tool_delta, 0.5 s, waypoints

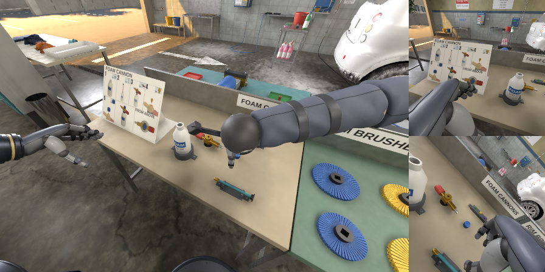R 94 387 299, 4 100 -2, 33 1 94, 30, tips 15 14 124, 15 74 125, 6 44 74, -10 40 66, -22 39 59. L -336 340 294, 62 77 12, 9 8 -99, 91, tips 15 6 124, 21 -100 125, 4 -100 125, -12 -101 122, -28 -101 104. Base. Head 5 45. Camera 1359, 0 70 71, 100 0 0

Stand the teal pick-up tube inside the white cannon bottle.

R411464610501495520495t500505500i500501500m500500501r500499500l500500501 L520454608512556488501t500500500i500499500m500500500r500500500l500499500 B500500500 E500500
